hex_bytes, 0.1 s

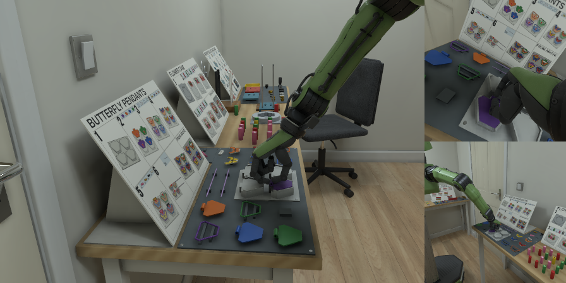R 122 399 809, 3 99 -17, -99 6 16, 0, tips 18 36 106, 19 54 107, 6 44 63, -10 42 56. Base. Camera 421, -2 32 95, 100 6 0

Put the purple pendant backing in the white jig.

805806803800800800FF5800800800800800800800800800800800800800800800
